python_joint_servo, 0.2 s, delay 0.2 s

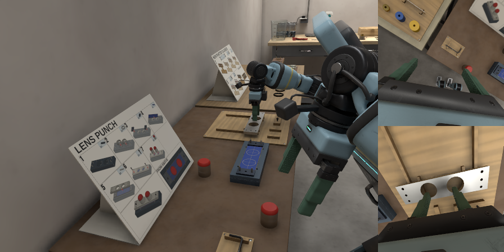R joints 149 96 -93 110 95 -112 35, 360 -541 55, 0 0 -100, -34 -94 0, 54. L joints 157 52 -75 111 107 -110 63, 449 255 246, 34 -1 -94, -1 -100 1, 110. Torso joints 286. Base. Camera 606 680 556, 5 -91 -40, -100 -2 -7
right.servo_j([2.602, 1.681, -1.615, 1.927, 1.661, -1.947, 0.606])
right.gripper.move(0.054)
left.servo_j([2.741, 0.915, -1.307, 1.939, 1.871, -1.913, 1.094])
left.gripper.move(0.110)
torso.move(0.286)
base.move(0.000, 0.000, 0.000)

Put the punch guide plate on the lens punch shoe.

right.servo_j([2.587, 1.691, -1.625, 1.933, 1.652, -1.923, 0.598])
